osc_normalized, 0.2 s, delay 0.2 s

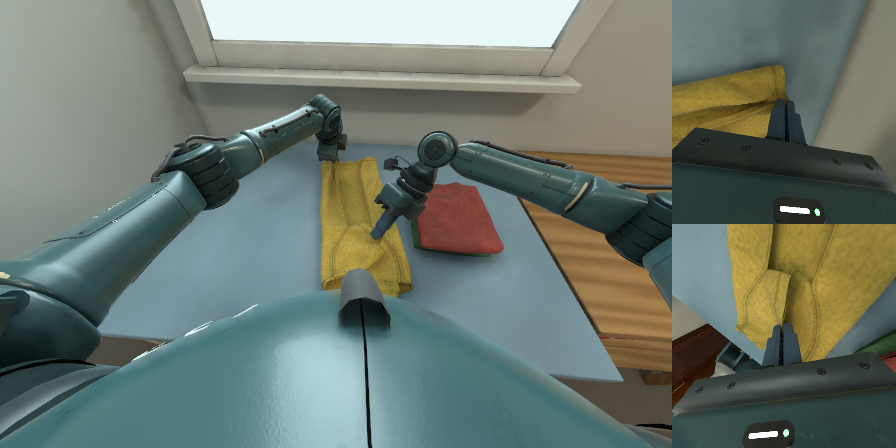R 412 -63 58, -31 40 -86, 54 -68 -51, 3. L 707 67 48, 48 -5 -88, 87 -13 48, 2. Base. Head 5 52. Camera 104 7 475, 61 5 -79, 9 -100 0

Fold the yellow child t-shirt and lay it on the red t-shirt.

[0.007, -0.038, -0.036, 0.000, 0.000, 0.000, 0.92, 0.011, -0.032, -0.032, -0.072, 0.006, 0.113, 1.00, 0.000, 0.000, 0.000, 0.000, 0.000]
